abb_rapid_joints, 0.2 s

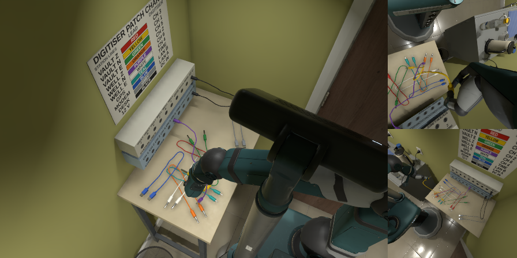R joints -93 -9 128 35 -109, 76 412 1183, 54 54 -64, -76 -1 -65, 3, tips 18 33 107, 18 57 109, 7 45 62. Torso joints 713. Base. Camera -254 192 2004, 49 29 -82, 46 -89 -4
MoveAbsJ [-92.9,-8.6,127.8,35.4,-108.6], vmax, fine, tool0;
g_MoveTo 3.2;
Set_thumb [17.5,33.0,106.9];
Set_index [18.2,57.3,108.7];
Set_middle [6.7,45.2,62.0];
Set_torso [712.6];
Set_base [0.0,0.0,0.0];

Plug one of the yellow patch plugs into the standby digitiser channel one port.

MoveAbsJ [-92.9,-8.6,127.8,35.3,-108.5], vmax, fine, tool0;
g_MoveTo 0.0;
Set_thumb [17.0,39.3,103.8];
Set_index [20.3,47.4,101.9];
Set_middle [6.7,45.2,61.9];
Set_base [-11.1,0.0,0.0];
